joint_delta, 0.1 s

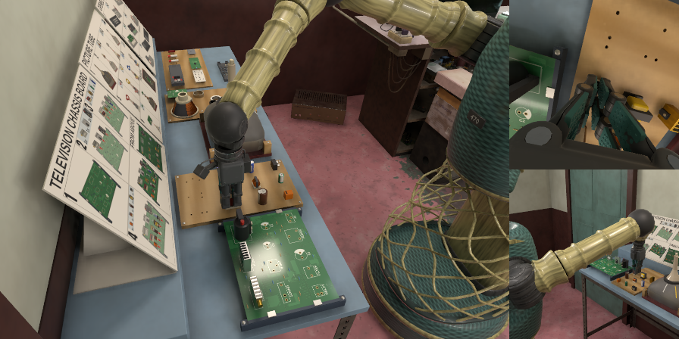R joints 111 8 50 74 -57 -64 45, 864 56 29, 0 0 -100, 10 -100 0, 5. Torso joints 518. Camera 913 668 658, -13 -75 -65, -99 16 2

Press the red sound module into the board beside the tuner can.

R500500500500500500500495
